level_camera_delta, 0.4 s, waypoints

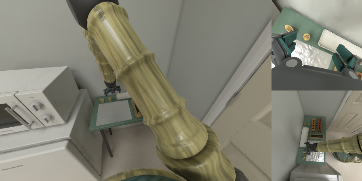R -224 526 713, -15 83 53, 93 -7 37, 112. Head -31 35. Camera 1376, 0 58 82, 100 0 0

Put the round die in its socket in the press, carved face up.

R460540507468473492500 E501500
